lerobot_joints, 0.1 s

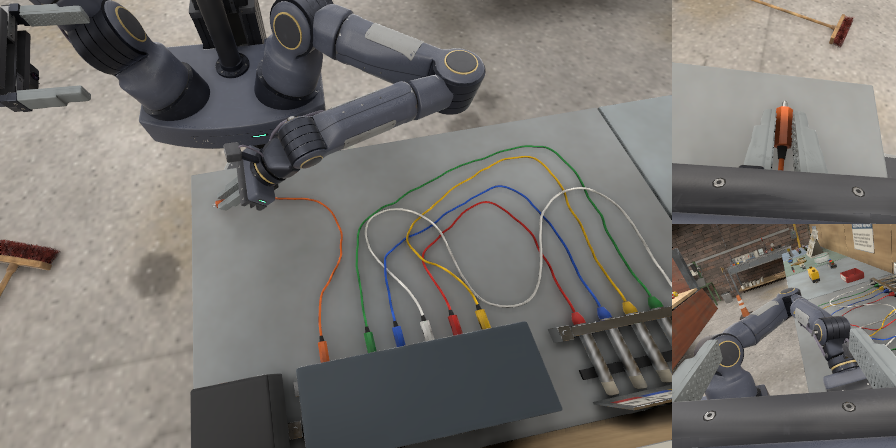R joints -8 -1 -19 116 62 93 75, 318 -102 1195, -7 100 -7, 97 5 -22, 110. L joints 51 75 78 122 107 -40 -22, 395 2 902, 8 -79 -60, -99 -11 0, 14. Torso joints 487. Camera 737 206 1495, -40 3 -91, 11 99 -2
{"right_j1.pos": -7.9, "right_j2.pos": -1.0, "right_j3.pos": -19.2, "right_j4.pos": 116.2, "right_j5.pos": 61.5, "right_j6.pos": 92.6, "right_j7.pos": 74.8, "right_grip.pos": 100, "left_j1.pos": 51.2, "left_j2.pos": 75.0, "left_j3.pos": 78.1, "left_j4.pos": 122.2, "left_j5.pos": 107.3, "left_j6.pos": -40.4, "left_j7.pos": -22.3, "left_grip.pos": 12, "t1.pos": 486.9}

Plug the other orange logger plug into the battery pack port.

{"right_j1.pos": -7.9, "right_j2.pos": -1.0, "right_j3.pos": -19.2, "right_j4.pos": 116.2, "right_j5.pos": 61.5, "right_j6.pos": 92.6, "right_j7.pos": 74.8, "right_grip.pos": 100, "left_j1.pos": 51.5, "left_j2.pos": 70.1, "left_j3.pos": 83.1, "left_j4.pos": 122.1, "left_j5.pos": 110.7, "left_j6.pos": -41.3, "left_j7.pos": -18.0, "left_grip.pos": 0, "t1.pos": 486.9}
